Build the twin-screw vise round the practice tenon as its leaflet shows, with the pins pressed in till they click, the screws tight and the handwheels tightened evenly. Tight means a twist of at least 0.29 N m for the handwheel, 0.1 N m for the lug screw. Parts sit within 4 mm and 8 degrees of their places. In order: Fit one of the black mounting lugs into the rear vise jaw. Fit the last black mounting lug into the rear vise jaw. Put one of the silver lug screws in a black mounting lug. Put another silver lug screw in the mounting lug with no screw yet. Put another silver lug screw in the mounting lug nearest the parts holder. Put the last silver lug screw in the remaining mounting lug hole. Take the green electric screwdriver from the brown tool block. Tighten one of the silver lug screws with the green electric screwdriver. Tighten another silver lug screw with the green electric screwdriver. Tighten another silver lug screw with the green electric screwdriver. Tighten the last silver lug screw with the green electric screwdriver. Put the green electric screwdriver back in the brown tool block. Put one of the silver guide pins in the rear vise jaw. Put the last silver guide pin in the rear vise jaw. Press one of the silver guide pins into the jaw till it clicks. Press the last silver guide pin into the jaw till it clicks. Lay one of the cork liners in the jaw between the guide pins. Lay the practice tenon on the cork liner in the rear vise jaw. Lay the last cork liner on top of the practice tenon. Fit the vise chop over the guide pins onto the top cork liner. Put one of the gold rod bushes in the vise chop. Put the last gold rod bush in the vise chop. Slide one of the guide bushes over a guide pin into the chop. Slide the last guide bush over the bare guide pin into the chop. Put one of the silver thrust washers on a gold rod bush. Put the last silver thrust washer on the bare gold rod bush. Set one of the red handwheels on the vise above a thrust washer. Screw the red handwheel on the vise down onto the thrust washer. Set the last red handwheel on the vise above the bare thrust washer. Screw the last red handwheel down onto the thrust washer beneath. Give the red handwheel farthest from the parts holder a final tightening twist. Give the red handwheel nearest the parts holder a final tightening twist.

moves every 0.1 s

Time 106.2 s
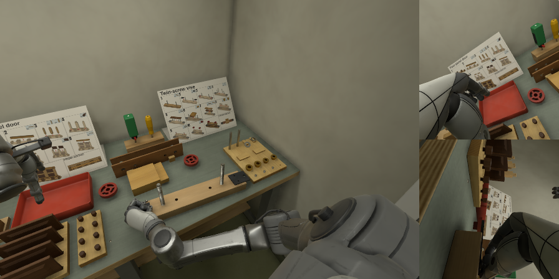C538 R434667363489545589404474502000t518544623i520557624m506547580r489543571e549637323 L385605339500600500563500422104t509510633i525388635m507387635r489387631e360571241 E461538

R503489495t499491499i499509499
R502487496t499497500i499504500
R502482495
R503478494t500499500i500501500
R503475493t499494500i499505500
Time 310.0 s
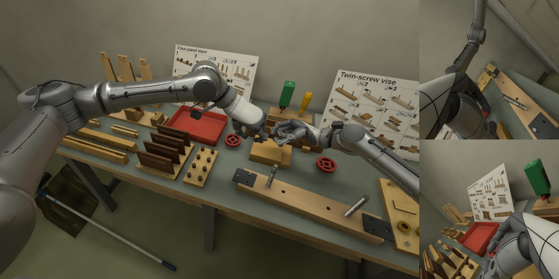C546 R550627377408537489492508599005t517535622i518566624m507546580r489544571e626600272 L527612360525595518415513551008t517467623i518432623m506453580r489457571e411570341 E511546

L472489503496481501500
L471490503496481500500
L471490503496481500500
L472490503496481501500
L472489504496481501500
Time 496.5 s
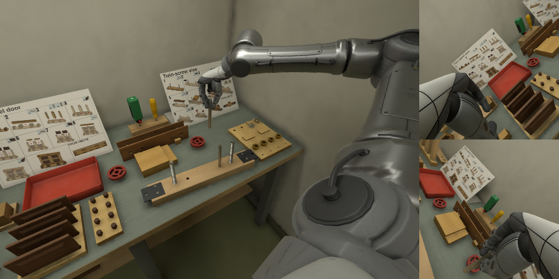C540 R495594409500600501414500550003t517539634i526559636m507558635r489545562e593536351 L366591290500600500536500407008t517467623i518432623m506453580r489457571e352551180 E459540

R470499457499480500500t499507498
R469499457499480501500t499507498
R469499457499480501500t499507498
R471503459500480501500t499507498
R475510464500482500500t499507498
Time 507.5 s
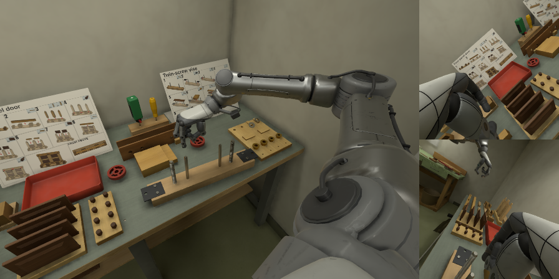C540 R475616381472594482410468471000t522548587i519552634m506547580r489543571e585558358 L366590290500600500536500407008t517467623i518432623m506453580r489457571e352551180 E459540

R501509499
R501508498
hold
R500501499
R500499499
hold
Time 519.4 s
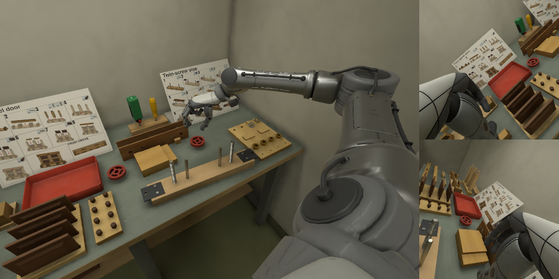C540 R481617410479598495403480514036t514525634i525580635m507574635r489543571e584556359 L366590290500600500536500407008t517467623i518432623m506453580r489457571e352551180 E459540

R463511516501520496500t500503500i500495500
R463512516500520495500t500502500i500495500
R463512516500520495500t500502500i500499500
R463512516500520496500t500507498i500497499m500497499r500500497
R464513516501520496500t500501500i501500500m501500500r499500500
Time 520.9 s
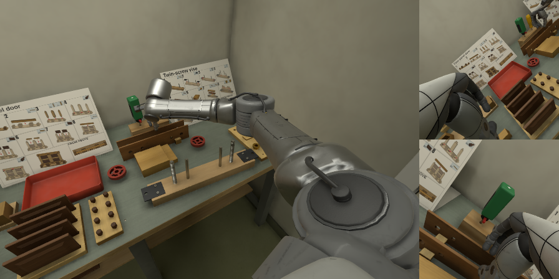C540 R434635433500600500448500585025t515530634i525572635m507572635r489543572e527578369 L366590290500600500536500407008t517467623i518432623m506453580r489457571e352551180 E459540

R500502500501501500500
hold
hold
R501506499
R501514499500499500500
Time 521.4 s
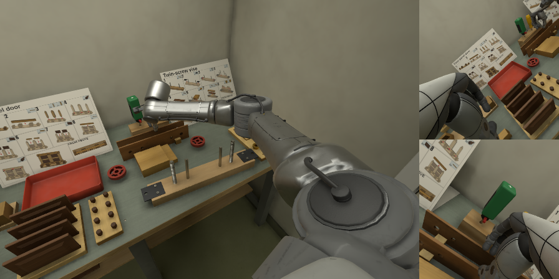C540 R434635433500600501449500586025t515530634i525572635m507572635r489543572e526579368 L366590290500600500536500407008t517467623i518432623m506453580r489457571e352551180 E459540

R501520498
R501520499500499500500
R501520499
R501519499
R502517499e493507497
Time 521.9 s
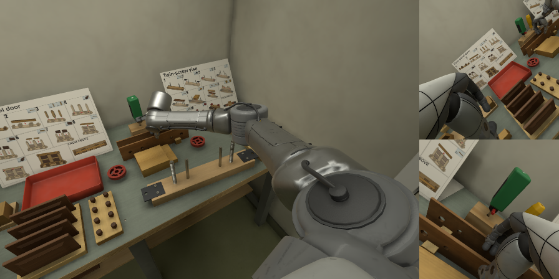C540 R434647433500600500448500585025t515530634i525572635m507572635r489543572e524584366 L366590290500600500536500407008t517467623i518432623m506453580r489457571e352551180 E459540

R501513499
R501506499
hold
hold
hold
Rt500502500m500499500
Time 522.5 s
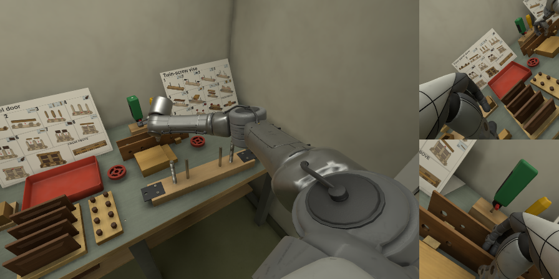C540 R434650433500600500448500585025t515530634i525572635m507572635r489543572e524585366 L366590290500600500536500407008t517467623i518432623m506453580r489457571e352551180 E459540

Rt501505500i500496500m500496500
Rt501505500
Rt501505500i500496500m500495500
Rt501504500i500496500m500495500
Rt501504500i500496500m500495500
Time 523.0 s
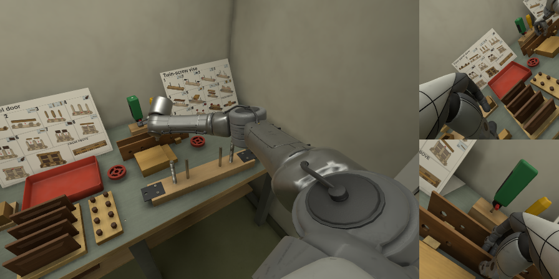C540 R434650433500600500448500585012t516537634i525566635m507565635r489543572e524585366 L366590290500600500536500407008t517467623i518432623m506453580r489457571e352551180 E459540

Rt501504500i500496500m500495500
Rt501504500i500496500m500495500
Rt501504500i500496500m500495500
Rt501504500i500496500m500495500
Rt500499500i500495500m500500499
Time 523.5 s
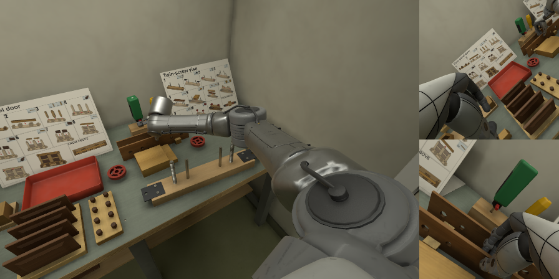C540 R434650433500600500448500585003t517540635i526560635m507560636r489543572e524585366 L366590290500600500536500407008t517467623i518432623m506453580r489457571e352551180 E459540

Ri500495500m500501499
Rt501505499i500499500m500497499
Rt501512497i499498499m500494499r500500498
Rt502517494i499496497m500492497r500500497
Rt502517494i498494497m499492496r500500497
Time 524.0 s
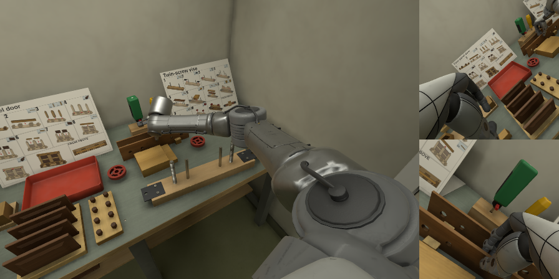C540 R434650433500600500448500585001t517542634i526560635m507559636r489544569e524585366 L366590290500600500536500407008t517467623i518432623m506453580r489457571e352551180 E459540

Rt502516494i498493497m499491496r500500497
Rt502515495r500500497
Rt501515495r500500497
Rt501515495r500500497
Rt501515495r500501497
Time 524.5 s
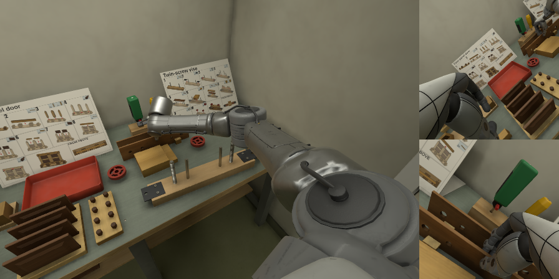C540 R434650433500600500447500585001t517542635i525559635m507559636r489544565e524585366 L366590290500600500536500407008t517467623i518432623m506453580r489457571e352551180 E459540

R501498499t501515495r500501497
R501492499t501515495i499494498r500501497
R501484499t501516495
R501479499t501516495r500501498
R501477499t501515495
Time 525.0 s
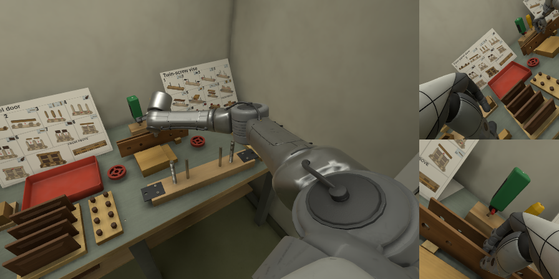C540 R434644433500600500447500585001t517542635i525559635m507559636r489545561e525583367 L366590290500600500536500407008t517467623i518432623m506453580r489457571e352551180 E459540

R501476499t501515495r499501499
R501475499t501515494m499491495r499501499
R501470499t501515495
R503463500t501515495e502480505
R509457499499497500500t501515494e508475507
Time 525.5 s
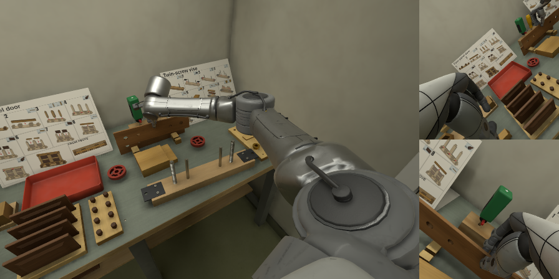C540 R434632433500600500448500585001t517542635i525560635m507558635r488546560e527576369 L366590290500600500536500407008t517467623i518432623m506453580r489457571e352551180 E459540

R518456498499494499500t501515494e517473507
R531465497498489498500t501515494
R541475496497484498500t501515495
R548482496496481497500t501515495m500492496
R549483496496481497500t501515495
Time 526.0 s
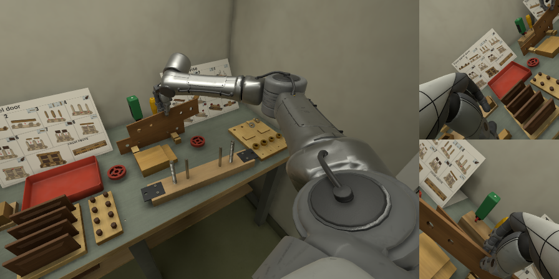C540 R452615432504600498429505570001t517542634i525560635m507558635r488546560e544564371 L366590290500600500536500407008t517467623i518432623m506453580r489457571e352551180 E459540

R546483495498481497500t501515495
R542481495501481498500t501515495
R537480494503481498500t501515495
R535480494504481498500t501515495
R534480493505481498500t501515495
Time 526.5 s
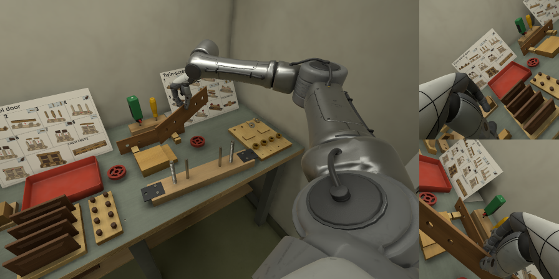C540 R472606430508600505410505543001t517542634i525560635m508558635r488546560e562555368 L366590290500600500536500407008t517467623i518432623m506453580r489457571e352551180 E459540

R533478493506481498500t501515495
R531478493506482498500t501515495
R528479492507482498500t501515495
R524480492508482497500t501515495
R522481492509483496500t501515495
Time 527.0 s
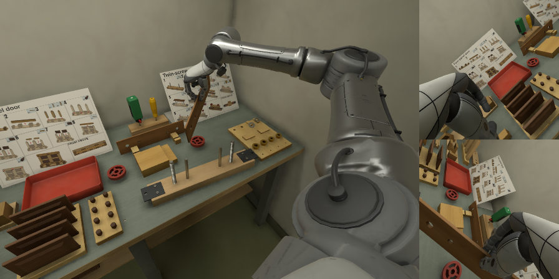C540 R486596427508597521401505513001t517542635i525560635m508558635r488546560e576547363 L366590290500600500536500407008t517467623i518432623m506453580r489457571e352551180 E459540

R521482492509483496500t501515495
R521482492509483497500t501515495
R520481492509483497500t501515495
R518482491510484496500t501515495
R515484491510484495500t501515495
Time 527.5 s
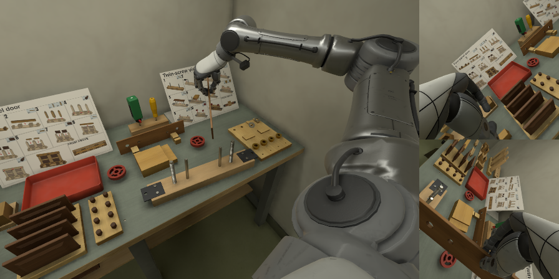C540 R495587424505592540402512486001t517542635i525560635m508558635r488546560e585540357 L366590290500600500536500407008t517467623i518432623m506453580r489457571e351551180 E459540

R513485492510484494500t501515495
R511486492510485494500t501515495
R511487492510485494500t501515495
R511487492511485494500t501515495
R510487491511485494500t501515495
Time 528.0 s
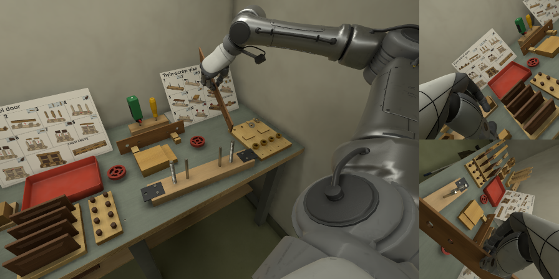C540 R501580421501582557411527463001t517542635i525560635m508558635r488546560e591535352 L366590290500600500536500407008t517467623i518432623m506453580r489457571e352551180 E459540

R508490492510485494500t501515495m498491496
R507492493510485493500t501515495
R505493493510486492500t501515495
R504493493511486492500t501515495
R503494494511486492500t500515495m500492496
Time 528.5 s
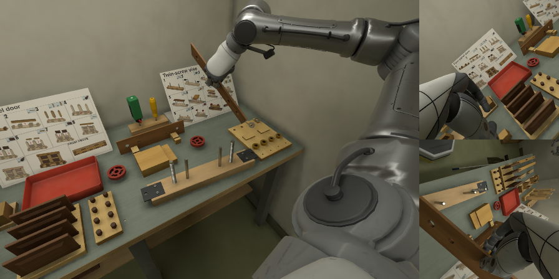C540 R503576419494570571427546449001t517541635i525560635m506558635r488546560e594531349 L366590290500600500536500407008t517467623i518432623m506453580r489457571e352551180 E459540

R503496494511486492500t500515495
R501498495511487492500t500515495
R500500496511487491500t500515495
R499501497511487490500t500515495
R498502496511487490500t500515495
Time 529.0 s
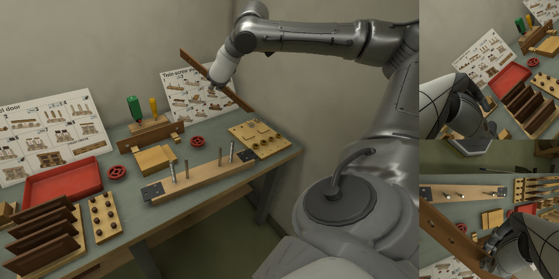C540 R503575418486558580447564445001t517541635i525560635m506558635r488546560e595530347 L366590290500600500536500407008t517467623i518432623m506453580r489457571e351551180 E459540

R496505497512488491500t500515495
R493508498512488490500t500515495e495505506
R491511498512488490500t500515495
R489511499512488490500t500514495
R486515498513489490500t500514495
